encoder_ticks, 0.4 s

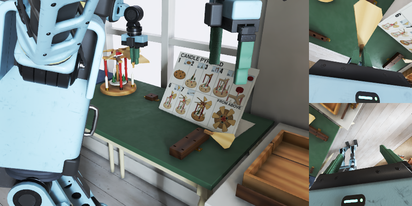R joints -1 126 36 118 -53 87 -137, 352 -320 456, 0 0 -100, 0 -100 0, 110. L joints 64 107 -58 130 95 -76 80, 265 469 249, -1 -2 -100, 81 -58 0, 9. Torso joints 486. Base. Camera 129 -806 613, 16 90 -41, 98 -18 0
2038,3477,2456,3386,1450,3039,488,110,2773,3265,1384,3530,3124,1178,2959,9,486,0,0,2048

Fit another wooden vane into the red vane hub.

2035,3478,2456,3386,1449,3038,488,110,2784,3401,1331,3385,3224,1210,2970,0,487,0,0,2048
